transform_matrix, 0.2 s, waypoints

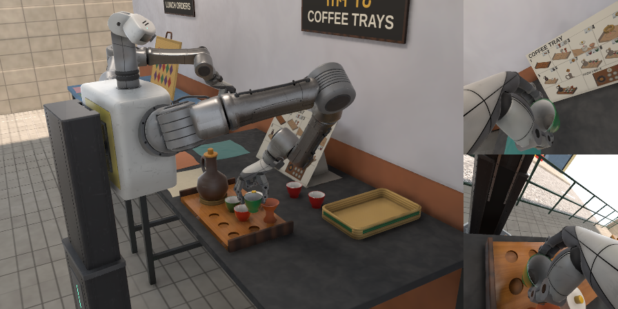R 416 -60 132, 1 0 -100, -69 73 0, 50, tips 13 16 134, 26 82 136, 7 83 135, -11 46 60. L 638 429 303, 1 0 -100, -98 -21 -1, 49, tips 13 -17 134, 25 -82 136, 7 -83 136, -11 -47 60. Base. Camera -377 -1197 828, 50 79 -36, 84 -55 -4
right matrix: -0.728 -0.686 0.007 0.416 -0.686 0.728 0.001 -0.060 -0.006 -0.004 -1.000 0.132; gripper: 0.050; thumb: 0.013 0.016 0.134; index: 0.026 0.082 0.136; middle: 0.007 0.083 0.135; ring: -0.011 0.046 0.060
left matrix: 0.214 -0.977 0.006 0.638 -0.977 -0.214 -0.002 0.429 0.003 -0.005 -1.000 0.303; gripper: 0.049; thumb: 0.013 -0.017 0.134; index: 0.025 -0.082 0.136; middle: 0.007 -0.083 0.136; ring: -0.011 -0.047 0.060
base: 0.000 0.000 0.000

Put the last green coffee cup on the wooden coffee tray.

right matrix: -0.725 -0.689 0.007 0.416 -0.689 0.725 0.000 -0.061 -0.005 -0.004 -1.000 0.095; gripper: 0.035; thumb: 0.014 0.025 0.133; index: 0.026 0.078 0.135; middle: 0.007 0.078 0.134; ring: -0.011 0.046 0.061
left matrix: 0.214 -0.977 0.006 0.639 -0.977 -0.214 0.000 0.427 0.002 -0.005 -1.000 0.303; gripper: 0.035; thumb: 0.015 -0.027 0.133; index: 0.024 -0.077 0.136; middle: 0.007 -0.079 0.135
